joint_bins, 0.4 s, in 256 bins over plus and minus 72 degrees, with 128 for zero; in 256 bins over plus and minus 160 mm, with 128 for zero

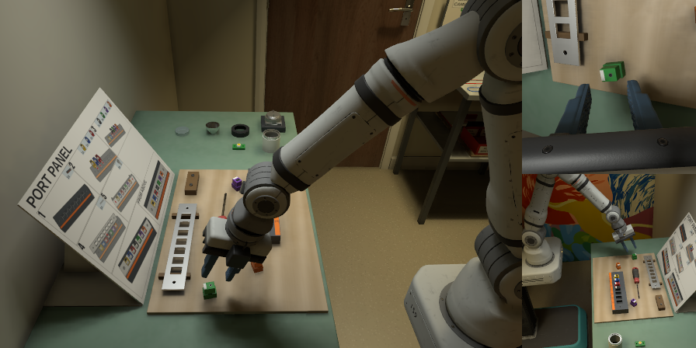R joints 8 18 122 0 18 79, 567 -67 83, 38 -5 -93, -92 -8 -37, 37. Torso joints 461. Base. Camera 529 409 674, -6 -80 -60, -100 5 3

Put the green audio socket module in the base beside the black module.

128 142 106 128 162 120 78 128 128 128 128
